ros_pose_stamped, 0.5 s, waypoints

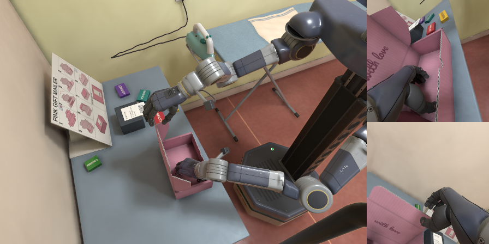R 694 -112 309, 36 -3 -93, 93 -7 36, 29, tips 15 26 125, 21 69 126, 4 69 125, -12 70 122, -28 72 110. L 619 -12 17, 3 2 -100, -48 88 1, 65, tips 15 -9 125, 21 -93 125, 4 -87 125, -12 -90 122, -27 -91 108. Base. Camera 773 357 954, -20 -55 -81, -92 38 -3
right_pose: {position: {x: 0.6935, y: -0.1120, z: 0.3094}, orientation: {x: 0.720, y: 0.669, z: 0.125, w: 0.136}}
right_gripper: {position: 0.0285}
right_thumb: {thumb_x: 0.0150, thumb_y: 0.0255, thumb_z: 0.1246}
right_index: {index_x: 0.0207, index_y: 0.0688, index_z: 0.1255}
right_middle: {middle_x: 0.0044, middle_y: 0.0693, middle_z: 0.1251}
right_ring: {ring_x: -0.0123, ring_y: 0.0702, ring_z: 0.1216}
right_little: {little_x: -0.0276, little_y: 0.0722, little_z: 0.1097}
left_pose: {position: {x: 0.6185, y: -0.0118, z: 0.0171}, orientation: {x: -0.247, y: 0.969, z: 0.008, w: 0.020}}
left_gripper: {position: 0.0652}
left_thumb: {thumb_x: 0.0148, thumb_y: -0.0093, thumb_z: 0.1245}
left_index: {index_x: 0.0211, index_y: -0.0925, index_z: 0.1252}
left_middle: {middle_x: 0.0039, middle_y: -0.0865, middle_z: 0.1249}
left_ring: {ring_x: -0.0125, ring_y: -0.0897, ring_z: 0.1217}
left_little: {little_x: -0.0275, little_y: -0.0915, little_z: 0.1084}
base: {forward: 0.0000, left: 0.0000, turn_left: 0.000}

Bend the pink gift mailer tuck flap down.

right_pose: {position: {x: 0.6972, y: -0.1133, z: 0.2773}, orientation: {x: 0.720, y: 0.671, z: 0.119, w: 0.128}}
right_gripper: {position: 0.0295}
right_thumb: {thumb_x: 0.0151, thumb_y: 0.0247, thumb_z: 0.1247}
right_index: {index_x: 0.0207, index_y: 0.0691, index_z: 0.1256}
right_middle: {middle_x: 0.0044, middle_y: 0.0696, middle_z: 0.1251}
right_ring: {ring_x: -0.0123, ring_y: 0.0706, ring_z: 0.1217}
right_little: {little_x: -0.0277, little_y: 0.0720, little_z: 0.1097}
left_pose: {position: {x: 0.6160, y: -0.0078, z: 0.0044}, orientation: {x: -0.247, y: 0.969, z: 0.018, w: 0.015}}
left_gripper: {position: 0.0679}
left_thumb: {thumb_x: 0.0148, thumb_y: -0.0053, thumb_z: 0.1246}
left_index: {index_x: 0.0214, index_y: -0.0882, index_z: 0.1257}
left_middle: {middle_x: 0.0036, middle_y: -0.0889, middle_z: 0.1256}
left_ring: {ring_x: -0.0125, ring_y: -0.0899, ring_z: 0.1217}
left_little: {little_x: -0.0276, little_y: -0.0916, little_z: 0.1088}
